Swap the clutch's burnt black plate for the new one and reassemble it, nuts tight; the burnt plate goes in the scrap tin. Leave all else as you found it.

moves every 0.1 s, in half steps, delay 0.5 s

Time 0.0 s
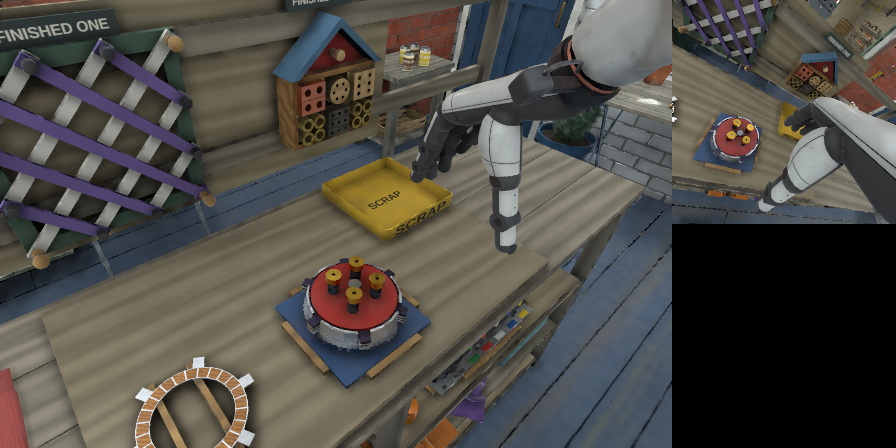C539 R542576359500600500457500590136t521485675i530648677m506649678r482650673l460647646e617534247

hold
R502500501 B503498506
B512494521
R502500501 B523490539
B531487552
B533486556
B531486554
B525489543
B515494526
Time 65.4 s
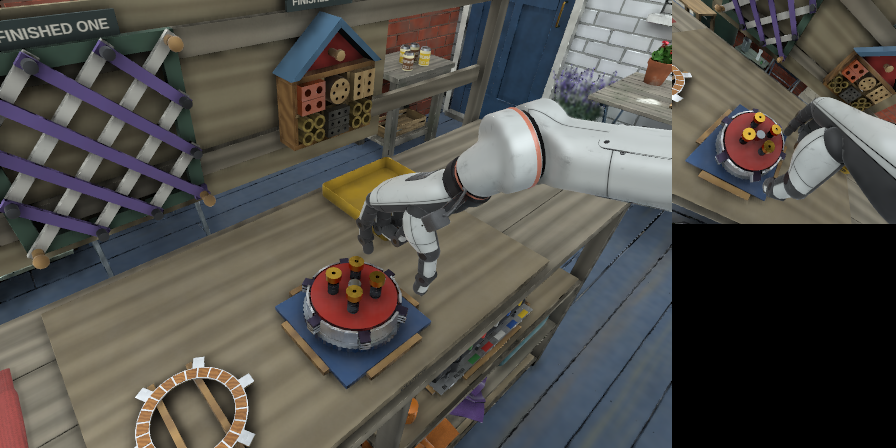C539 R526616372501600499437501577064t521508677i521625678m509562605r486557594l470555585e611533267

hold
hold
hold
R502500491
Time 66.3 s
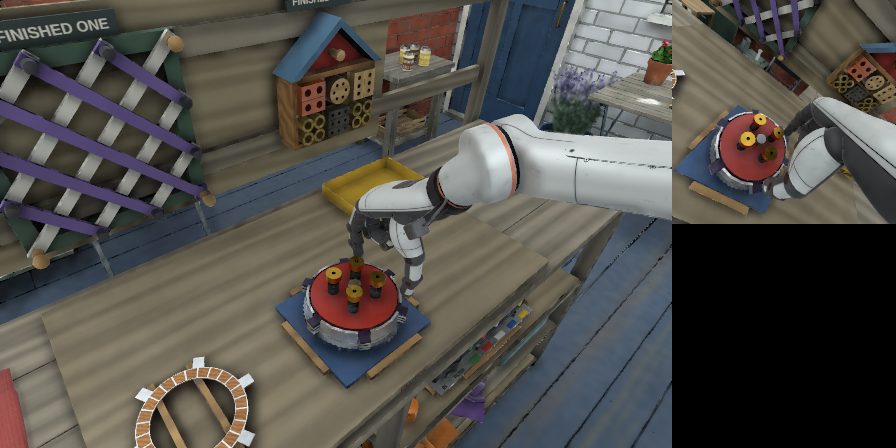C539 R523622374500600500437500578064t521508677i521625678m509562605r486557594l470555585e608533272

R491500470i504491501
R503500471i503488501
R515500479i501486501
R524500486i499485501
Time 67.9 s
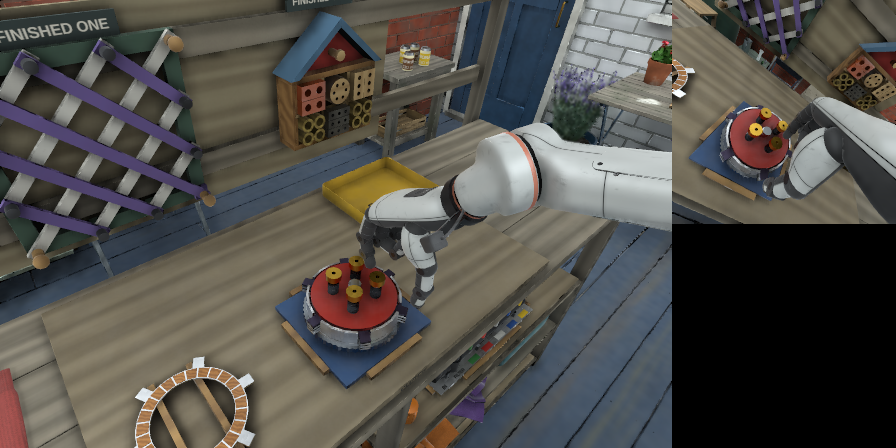C539 R526622371500600500437500577060t521508677i520617678m509562605r486557594l470555585e610533269

R492498472i504494502
R502498473i504490502
R514500477i502488502
R523500485i500486501
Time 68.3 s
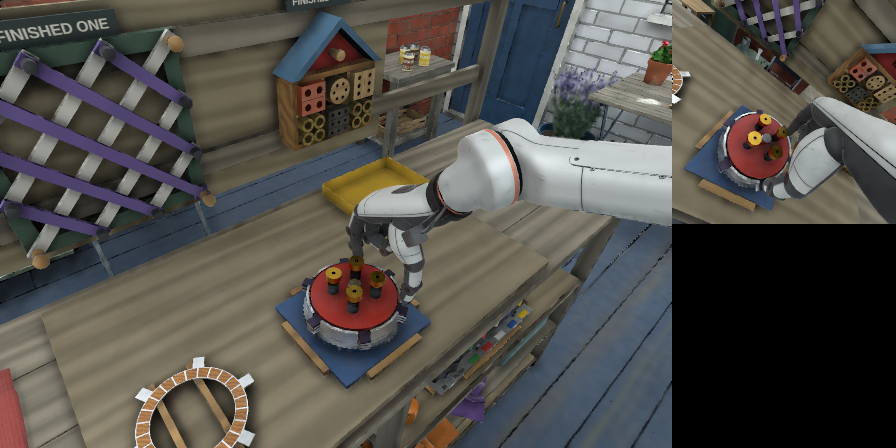C539 R521621371500600500437500578067t521508677i518631677m509562605r486557594l470555585e609533271

R531500497i499485501
R535500508i498487500
R533500523i496491500
R527502530i495498500
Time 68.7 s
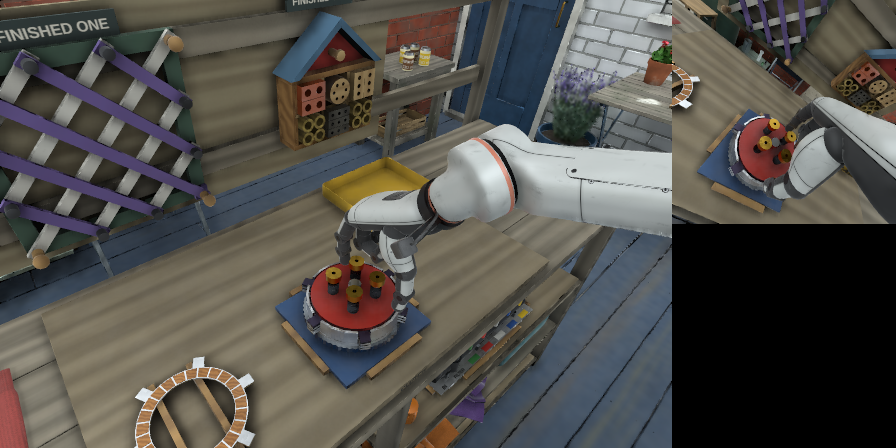C539 R519621366500600500437500578069t521508677i523635677m509562605r486557594l470555585e611533269

R513500531i496504500
R501500527i495508500
R489500519i496510499
R480500512i498511499
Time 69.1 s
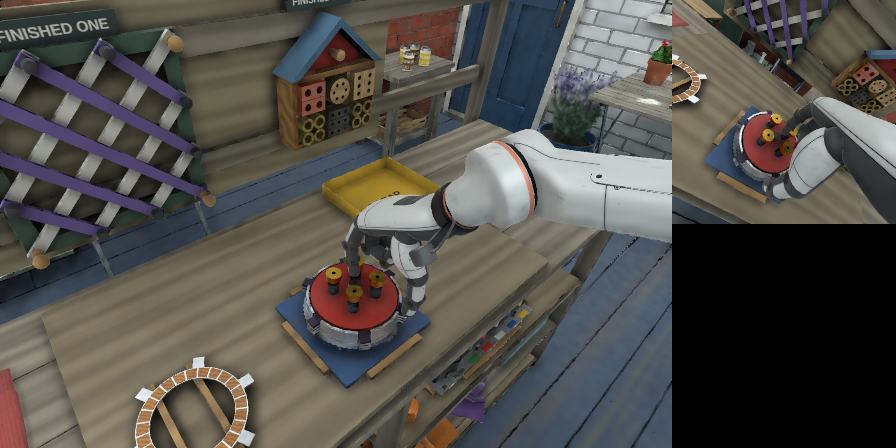C539 R524621365500600500435499576060t521508677i526616678m509562605r486557594l470555585e613534265

R475500502i500511499
R472500493i501509500
R474498481i502505500
R480498473i504500501
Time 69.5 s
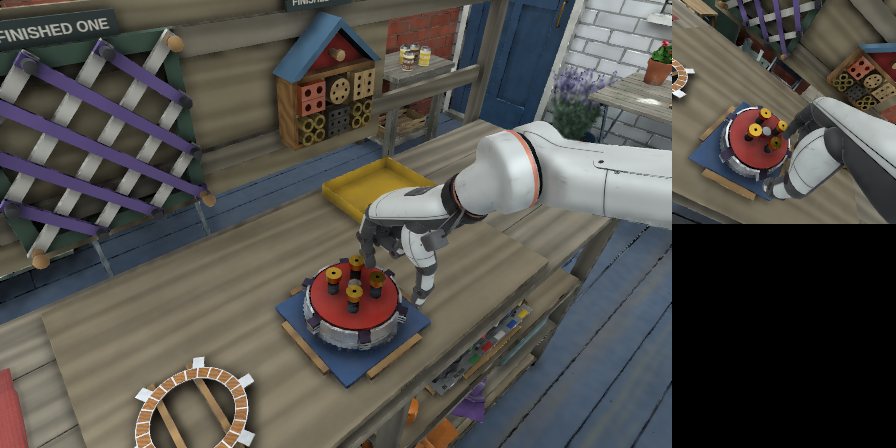C539 R526621370500600500437500577059t521508677i520615678m509562605r486557594l470555585e611533268

R493498471i505495501
R502498473i504491502
R514500477i502488501
R523500485i500485501
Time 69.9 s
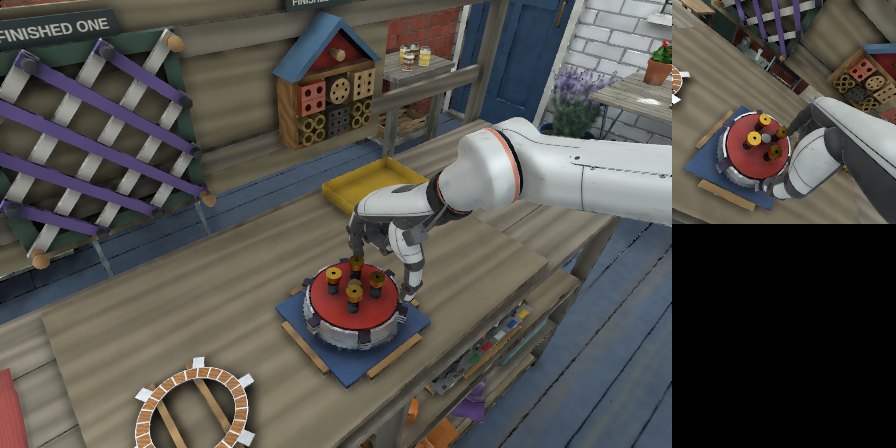C539 R521621371500600500437500578067t521508677i517631677m509562605r486557594l470555585e609533271

R531500497i499484501
R535500511i498484501
R533500523i495490500
R527502530i494498500
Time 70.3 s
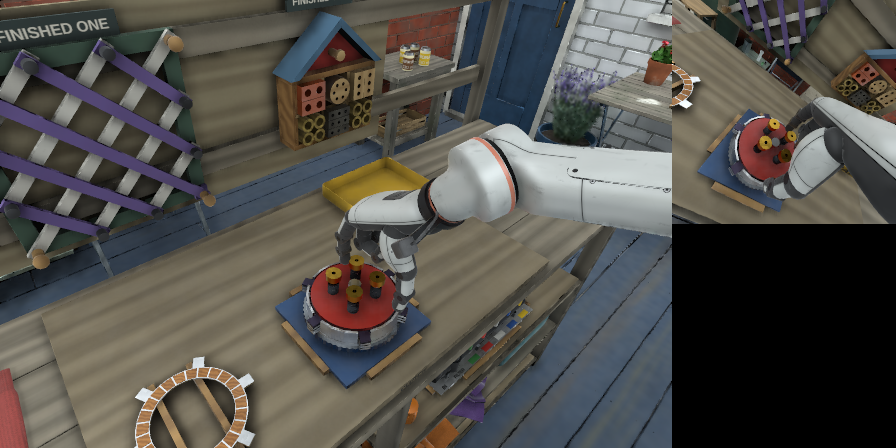C539 R519621366500600500437500578069t521508677i523635677m509562605r486557594l470555585e612533268

R513500529i496505500
R501500527i496508500
R491500521i497510499
R481500513i499511499
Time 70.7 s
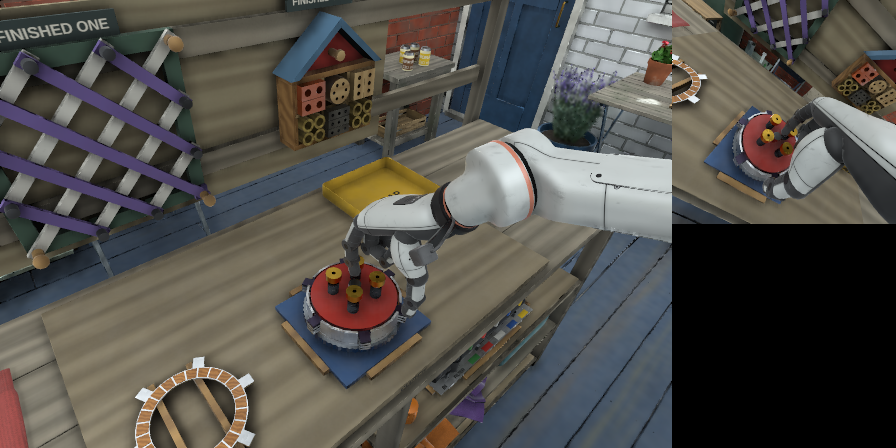C539 R524621365500600500435499576059t521508677i526615679m509562605r486557594l470555585e613534265

Ri500511499
Ri502509500
R498498499
Ri503502500
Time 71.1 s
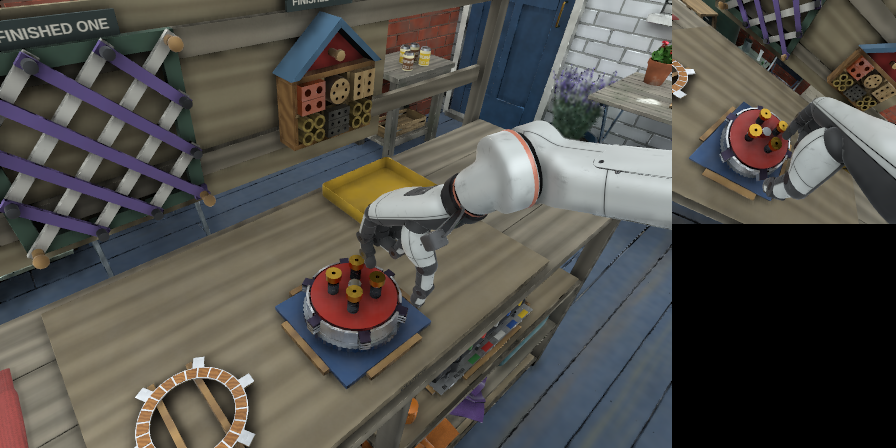C539 R526621370500600500437500577059t521508677i520615678m509562605r486557594l470555585e611533268

hold
Ri503499500
hold
Ri502498501
